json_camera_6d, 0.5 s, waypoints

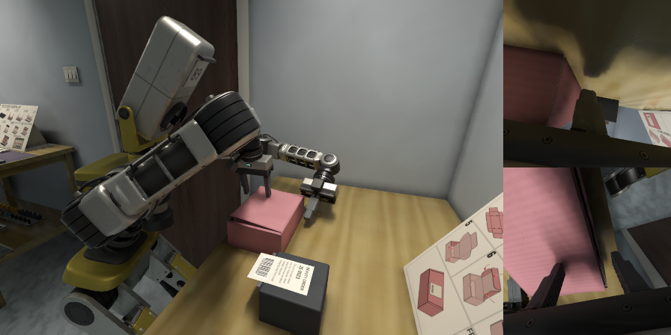R 17 75 785, 14 88 46, -89 -10 45, 66. L 172 148 762, -46 76 -45, 83 19 -53, 0. Base. Camera 436, -1 -94 -34
{"right": {"position": [0.017, 0.075, 0.785], "rotation": [-0.442, 0.466, -0.767, -0.887, -0.096, 0.452], "gripper": 0.066}, "left": {"position": [0.172, 0.148, 0.762], "rotation": [0.318, 0.617, 0.719, 0.826, 0.191, -0.530], "gripper": 0.000}, "base": [0.000, 0.000, 0.000]}

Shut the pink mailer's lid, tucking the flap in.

{"right": {"position": [0.016, 0.086, 0.790], "rotation": [-0.451, 0.465, -0.762, -0.889, -0.152, 0.433], "gripper": 0.066}, "left": {"position": [0.172, 0.148, 0.762], "rotation": [0.319, 0.618, 0.718, 0.825, 0.192, -0.531], "gripper": 0.000}, "base": [0.000, 0.000, 0.000]}
